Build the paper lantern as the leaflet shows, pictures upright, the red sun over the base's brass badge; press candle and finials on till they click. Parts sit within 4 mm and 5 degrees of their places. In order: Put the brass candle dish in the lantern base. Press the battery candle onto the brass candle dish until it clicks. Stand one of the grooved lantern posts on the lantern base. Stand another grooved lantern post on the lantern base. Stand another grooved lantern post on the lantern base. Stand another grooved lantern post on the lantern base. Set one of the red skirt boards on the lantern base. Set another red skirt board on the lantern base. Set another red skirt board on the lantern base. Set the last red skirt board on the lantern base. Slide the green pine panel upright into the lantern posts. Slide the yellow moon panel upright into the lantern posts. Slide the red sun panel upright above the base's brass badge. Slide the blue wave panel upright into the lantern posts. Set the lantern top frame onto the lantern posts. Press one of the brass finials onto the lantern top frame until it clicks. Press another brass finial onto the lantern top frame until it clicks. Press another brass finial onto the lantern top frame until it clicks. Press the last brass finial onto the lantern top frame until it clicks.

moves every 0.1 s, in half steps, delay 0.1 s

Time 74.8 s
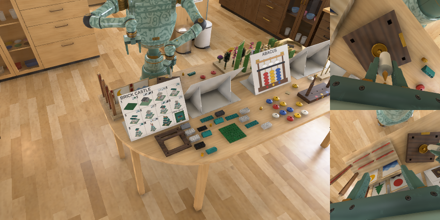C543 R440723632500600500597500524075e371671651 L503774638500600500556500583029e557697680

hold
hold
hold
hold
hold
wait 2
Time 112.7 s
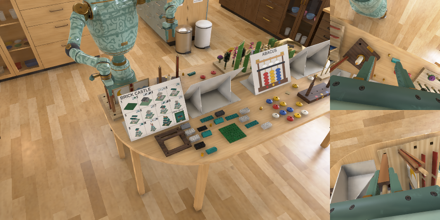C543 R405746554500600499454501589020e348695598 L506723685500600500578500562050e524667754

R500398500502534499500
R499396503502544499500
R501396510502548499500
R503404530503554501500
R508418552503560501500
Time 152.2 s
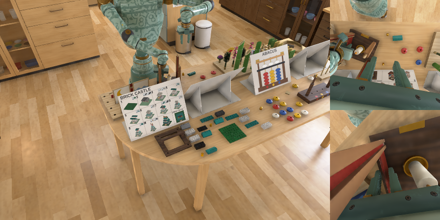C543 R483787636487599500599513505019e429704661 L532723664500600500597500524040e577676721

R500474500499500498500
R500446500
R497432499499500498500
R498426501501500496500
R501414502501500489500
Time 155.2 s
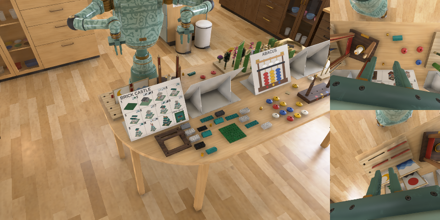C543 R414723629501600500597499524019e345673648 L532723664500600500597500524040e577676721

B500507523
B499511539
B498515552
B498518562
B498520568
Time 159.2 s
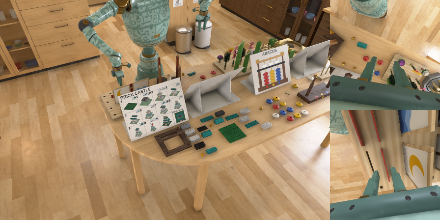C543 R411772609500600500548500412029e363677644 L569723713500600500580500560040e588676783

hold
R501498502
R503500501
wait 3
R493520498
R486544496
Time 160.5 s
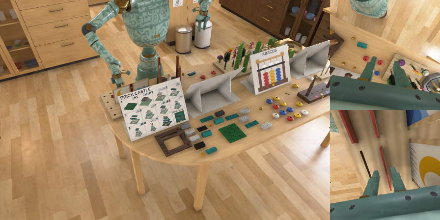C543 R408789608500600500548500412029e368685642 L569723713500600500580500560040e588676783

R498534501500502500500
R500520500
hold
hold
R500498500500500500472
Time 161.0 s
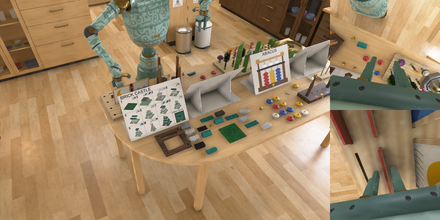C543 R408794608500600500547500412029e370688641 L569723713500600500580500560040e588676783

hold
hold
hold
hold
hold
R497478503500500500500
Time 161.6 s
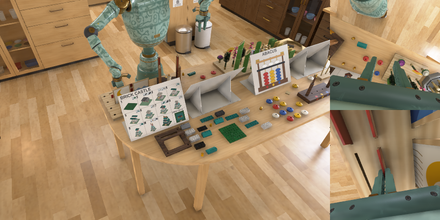C543 R408794608500600500547500412004e370688641 L569723713500600500580500560040e588676783

R497454503
R499434503
R499420503
R500408500500492500500
R499396498502484499500
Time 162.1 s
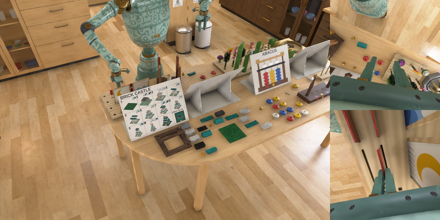C543 R408778608500600500548500412004e363678644 L569723713500600500580500560040e588676783

R499392498502480499500
R500392500500480500500
R500394500500480500500
R500392500502480499500
R502390499502478499500
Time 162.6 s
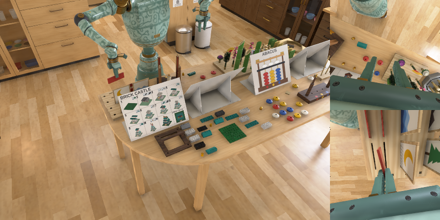C543 R408750608500600499563499422004e355667651 L569723713500600500580500560040e588676783

R507392502500478500500
R526400509501476502500
R551416515503476501500
R578444521502476499500
R596472526500476500500
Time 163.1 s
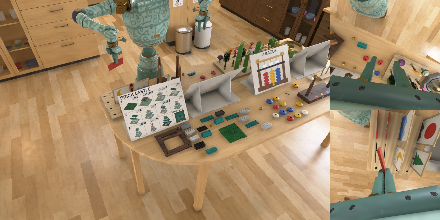C543 R415724611500600500578500437004e357666649 L569723713500600500580500560040e588676783

R603490528500478500500e562526443
R606496529500480500500
R605496532500480500500
R605500534501480497500
R605498532499480498500
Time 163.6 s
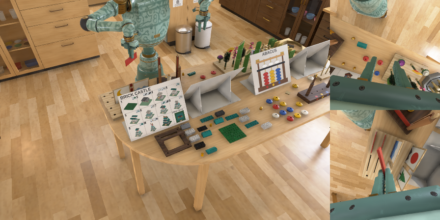C543 R443722618500600500589500454004e376672634 L569723713500600500580500560040e588676783

R602498531500480500500
R602498531500480500500
R605498532499480498500
R605498532499482498500
R600498531499482498500
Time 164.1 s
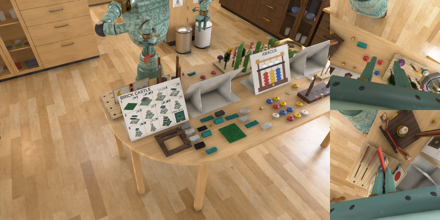C543 R471722626500600500596500471004e403675625 L569723713500600500580500560040e588676783

R600498531499480498500
R602498531499480498500e604512503
R602498531499480498500
R604500530499480498500
R602500531499480498500
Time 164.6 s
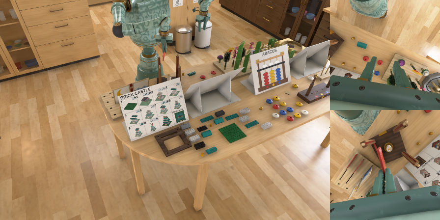C543 R499722634499600500599501489004e431677626 L569723713500600500580500560040e588676782

R593504529499482498500
R563518520499482498500e559524527
R535532510499484498500
R511526503
R500510500499498498500
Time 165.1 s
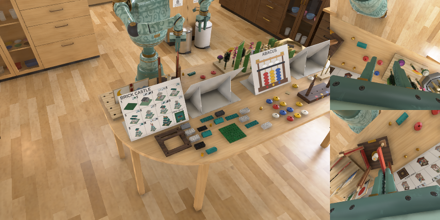C543 R517727639499600500600501505004e446681632 L569723713500600500580500560040e588676783

R497500499
hold
hold
hold
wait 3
R503514497
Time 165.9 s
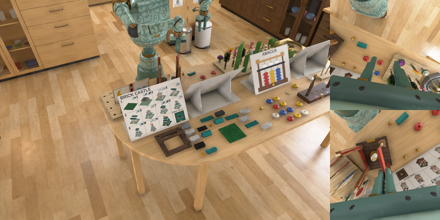C543 R517727638500600500600500505004e446681632 L569723713500600500580500560040e588676783

R506530494501500502500
R505536496
R502532499
R501520502
hold
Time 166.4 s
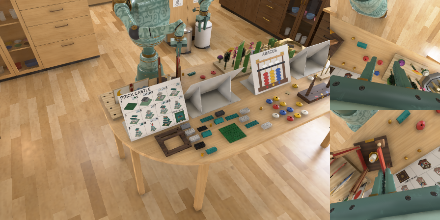C543 R518735638499600500600501505004e447686634 L569723713500600500580500560040e588676783

hold
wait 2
R498502501
R498506501
R500510500
R500510500
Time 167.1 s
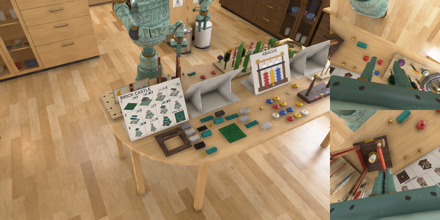C543 R518736638499600500600501505004e447687634 L569723713500600500580500560040e588676783

R500510500
R498510501
R498510501
R498510501
R500510500
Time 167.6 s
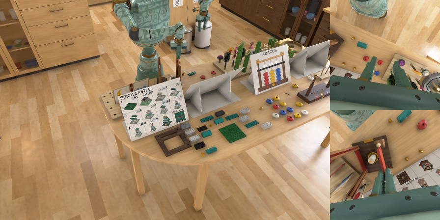C543 R518739637499600500600501505004e447688635 L569723713500600500580500560040e588676783

hold
hold
hold
hold
R498526501500500500508
R498556501
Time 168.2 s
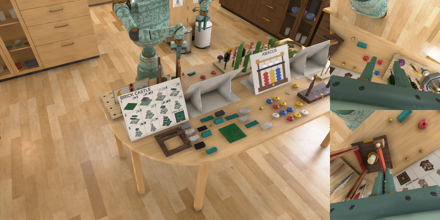C543 R518742637499600500600501505004e447690635 L569723713500600500580500560040e588676783

R500570500
R500574500500500500500
R498570501499500504500e510540524
R498566501499500509500
R498564501497500511508
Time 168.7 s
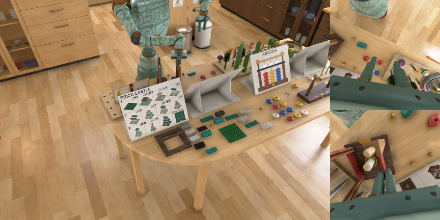C543 R518761637495600500600505505005e449700641 L569723713500600500580500560040e588676783

R498562501498500513500
R496562501500500513508
R496558501499500509500
R496554501497500505508
R497548499
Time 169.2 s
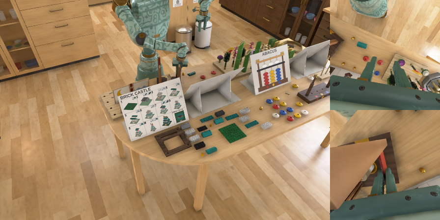C543 R518777638487599500599513505007e456705649 L569723713500600500580500560040e588676783

R497542499500500500508
R498538501
R498532501
R498524501498500501511
hold
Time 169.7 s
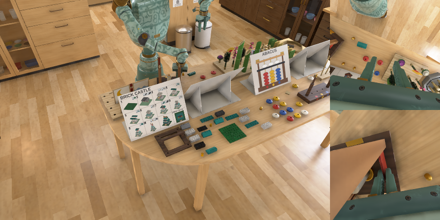C543 R518787638487599500599513505018e459708654 L569723713500600500580500560040e588676783

R500502500
hold
hold
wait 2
R500470500
R499442498502500499500
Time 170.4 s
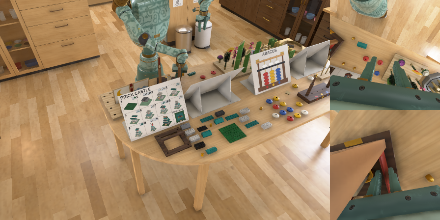C543 R518785638487599499599513505018e458708653 L569723713500600500580500560040e588676783

R497428499501500497500
R498420501502500493500
R500406500502500487500
R502392499501500483500
R499388498502500487500
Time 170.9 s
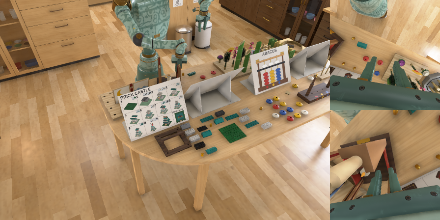C543 R518762637496600499600504506018e448702641 L569723713500600500580500560040e588676783

R500386500502500493500
R500386500
R492390501502498499510
R455420497503482501500
R417454495501464502500
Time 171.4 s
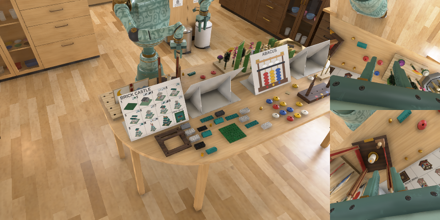C543 R514734637500600500599500511028e443688632 L569723713500600500580500560040e588676783

R395482493501454502500
R387494494501452502500
R385500495501450502500
R385500495501450502500
R385500495501450502500e390508504
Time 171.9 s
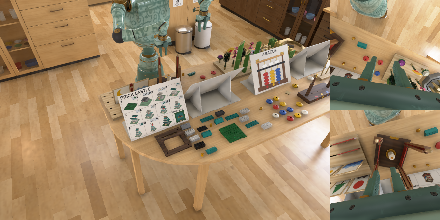C543 R485732636500600499585500553028e415688627 L569723713500600500580500560040e588676783

R382500493503450501500e384506512
R384502493501450502500e385500520
R386502492501450502500e387492528
R386500490501450502500
R384502486501450502500
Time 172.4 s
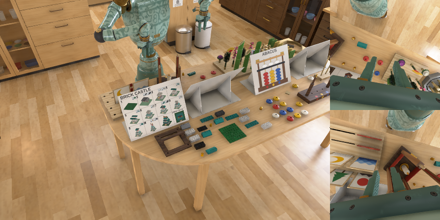C543 R455732634500600500552500585028e383687634 L569723713500600500580500560040e588676783

R386504478501446502500
R392512471500442500500
R418542480498440501500
R445576492498440501500
R472598505500444500500
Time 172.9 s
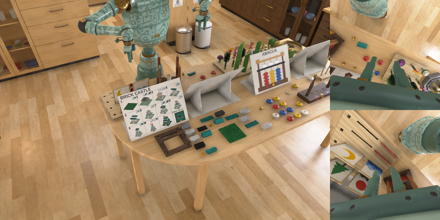C543 R431741630500600500502500600028e361676645 L569723713500600500580500560040e588676783

R487608512500446500500
R497610516498448501500
R497606518498452501500
R499588515500460500500
R499560511500472500500
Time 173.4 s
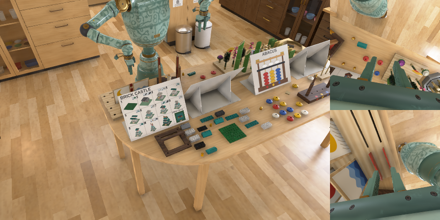C543 R429769633500600501458499591028e363688647 L569723713500600500580500560040e588676783

R500530506497486499500
R501510504
R501500502500500500500
hold
hold
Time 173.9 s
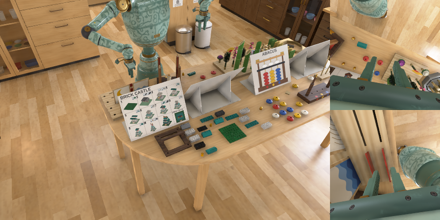C543 R429773634500600501452499588028e364690647 L569723713500600500580500560040e588676783

hold
hold
R506522506
R512544511
R512554511
R509556510
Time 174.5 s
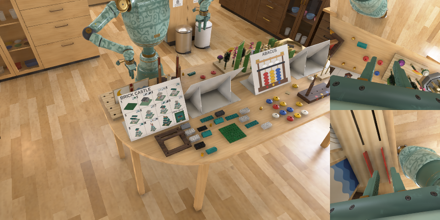C543 R430779635500600501452499588028e367696648 L569723713500600500580500560040e588676783

R507554508
R504548505
R501542502
R500532500
R500518500
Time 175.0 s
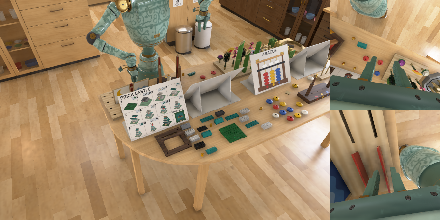C543 R432792636500600501452499588028e370704650 L569723713500600500580500560040e588676783

hold
hold
R498498501498500501472
hold
R500500500
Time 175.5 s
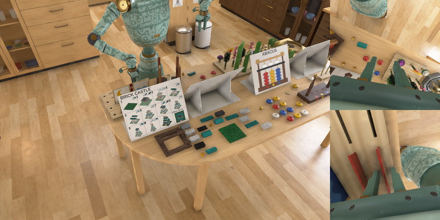C543 R432794636500600500452500588010e370704650 L569723713500600500580500560040e588676783

hold
hold
hold
R498478501
R498454501
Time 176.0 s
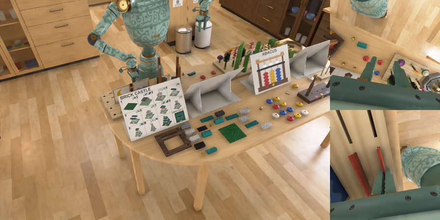C543 R432792636500600500452500588004e370703650 L569723713500600500580500560040e588676783

R499434503
R498420501502502499500
R499408498502504499500
R499396498500508500500
R499392498500510500500
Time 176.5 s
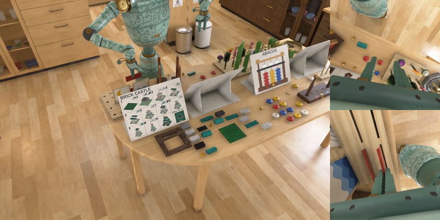C543 R431770636500600499455501589004e364690647 L569723713500600500580500560040e588676783

R501392496502512499500
R503392489502512499500
R505392484502510499500
R508392479503510501500
R513394475503512501500
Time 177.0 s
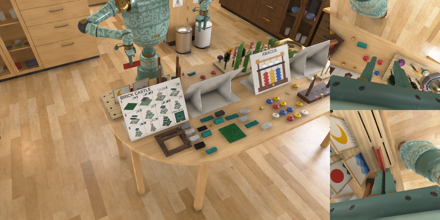C543 R432741633500600500465500594004e362677645 L569723713500600500580500560040e588676783

R531406473500512500500
R554418472500514500500
R578444475502514499500
R598470479502512499500
R610486482500510500500
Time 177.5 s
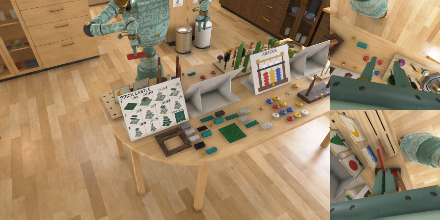C543 R448723626501600501476499597004e378682635 L569723713500600500580500560040e588676783

R610494484498510501500
R606498485497510499500
R606498485499510498500
R608498484499510498500
R608498484499510498500e610508495
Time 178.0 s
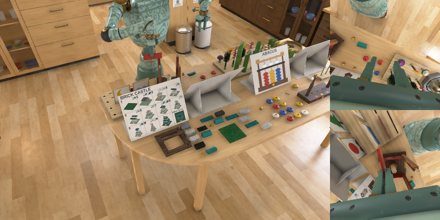C543 R477722621500600501485499599004e408685627 L569723713500600500580500560040e588676783

R605500486499510498500e608510503
R599504487499512498500
R569518493497510499500
R539530496497508499500
R512524498
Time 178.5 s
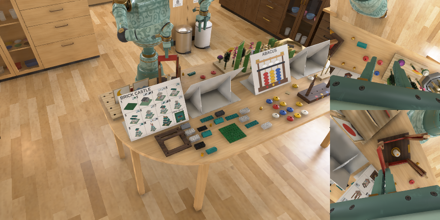C543 R498726618500600500494500600004e430688629 L569723713500600500580500560040e588676783

R502510499499502498500
hold
hold
hold
hold
Re497490497
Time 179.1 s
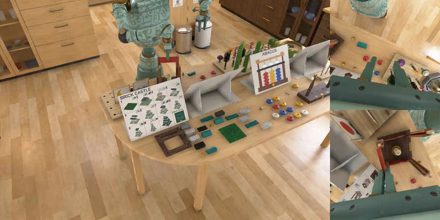C543 R499727617500600500495500600004e430689629 L569723713500600500580500560040e588676783

R500498500e493472490
Re489456487
Re491450486
Re492450488
Re493450490
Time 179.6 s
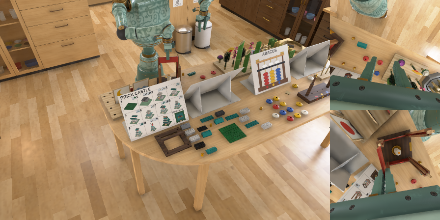C543 R499727617500600500495500600004e428678626 L569723713500600500580500560040e588676783

R500496500e496450493
Re497470497
hold
hold
hold
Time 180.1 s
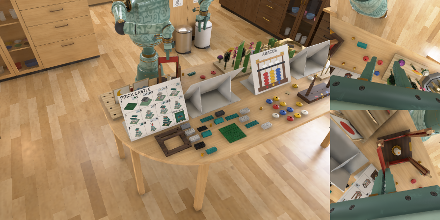C543 R499727617500600501495499600004e427672625 L569723713500600500580500560040e588676783

R502514499498500507500
R506530500497498511500
R506536500497498509500
R502532499
R498520501
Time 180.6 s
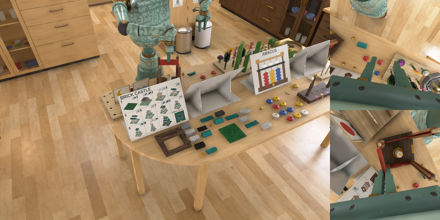C543 R500734617494600499494501600004e432675626 L569723713500600500580500560040e588676783

hold
hold
hold
hold
hold
R498504501
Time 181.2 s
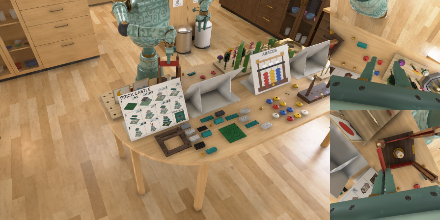C543 R500735617494600499494501600004e432675626 L569723713500600500580500560040e588676783

R498508501502502499500
R500512500
R500512500
R500510500
R498510501
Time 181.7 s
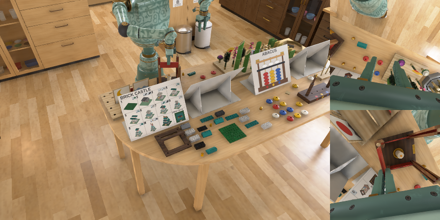C543 R500738617494600500495500600004e432677627 L569723713500600500580500560040e588676783

R498510501
R500510500
R500506500
hold
hold
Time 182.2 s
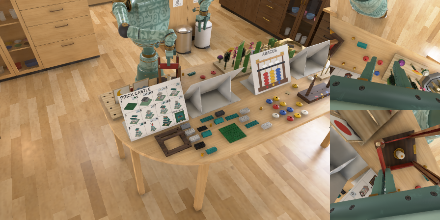C543 R500740617494600500495500600004e432678627 L569723713500600500580500560040e588676783

hold
R501526502500500500508
R500556500
R500572500
R500572500497500499500
R498568501493500498500
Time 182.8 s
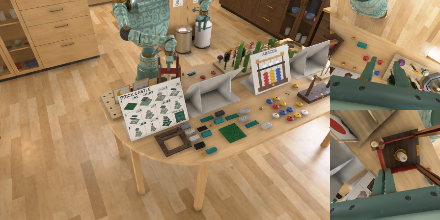C543 R500754617494600500495500600004e433686629 L569723713500600500580500560040e588676783

R498566501489500497500
R499564498487500498500
R499562498487498500508
R499560498487498500500
R499558498489500499508
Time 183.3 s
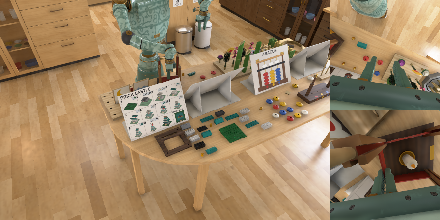C543 R500771617495599490494510599006e435695633 L569723713500600500580500560040e588676783

R499554498
R499548498496500499508
R499542498
R499538498
R500530500
